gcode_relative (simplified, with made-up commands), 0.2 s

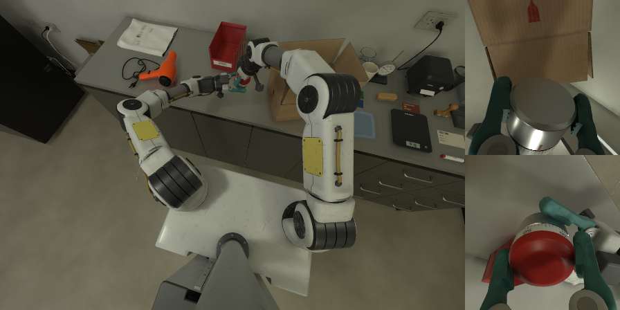R 569 132 1050, 29 29 -91, -85 52 -10, 64. L 580 139 1019, 41 -91 -3, 85 36 39, 64. Camera 0 18 1609, 37 10 -92, 27 -96 0

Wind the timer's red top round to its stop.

T1 G91 G1 X-0.5 Y-0.6 Z-0.2 A4.8 B6.0 C-17.3 S54.1
T2 G91 G1 X0.0 Y0.0 Z0.0 A0.0 B0.0 C0.0 S54.4
